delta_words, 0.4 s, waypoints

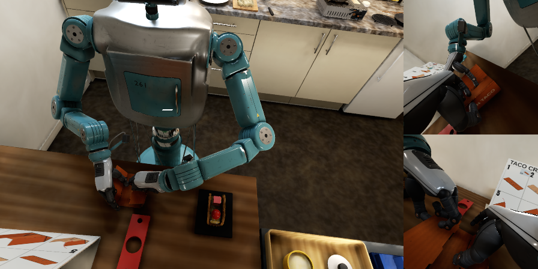R -206 723 308, 39 90 -17, -6 -16 -99, 51, tips 16 2 124, 15 93 125, 6 44 74. L -133 714 326, -21 98 2, 97 21 -10, 9, tips 17 -30 106, 18 -64 108, 6 -44 75. Base. Camera 747, 6 78 63, 100 -8 0

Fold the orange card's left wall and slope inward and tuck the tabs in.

R right 1 down 14 tipnear 1 ccw 1 tipleft 1 open 2t494498499i501499500m500500500 L left 11 down 20 tipnear 2 tipright 15 open 1t500500500i500498501m500500500 B499500500
